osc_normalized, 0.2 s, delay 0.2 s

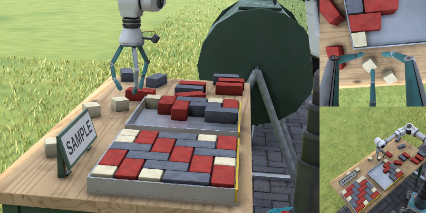R 658 -111 84, -1 -1 -100, 82 57 -1, 65, tips 0 -39 200, 34 19 199, -33 19 199. Base. Camera 905 1600 518, -19 -94 -28, -98 19 2

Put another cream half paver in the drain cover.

[0.037, -0.035, -0.039, -0.003, 0.002, 0.047, 0.24, 0.000, 0.000, 0.000, 0.000, 0.000, 0.000, 0.000, 0.000, 0.000, 0.000, 0.000, 0.000]
